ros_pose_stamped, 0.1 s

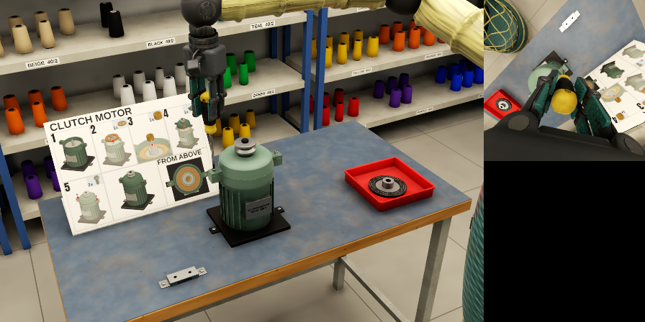R 798 74 355, 0 0 -100, 98 17 0, 31. Base. Camera -16 837 882, 59 -63 -52, -74 -67 -3
pose: {position: {x: 0.7980, y: 0.0735, z: 0.3549}, orientation: {x: -0.643, y: -0.766, z: 0.000, w: 0.002}}
gripper: {position: 0.0310}
base: {forward: 0.0000, left: 0.0000, turn_left: 0.000}

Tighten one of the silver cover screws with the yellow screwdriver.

pose: {position: {x: 0.8015, y: 0.0730, z: 0.3517}, orientation: {x: -0.804, y: -0.595, z: 0.001, w: 0.002}}
gripper: {position: 0.0014}
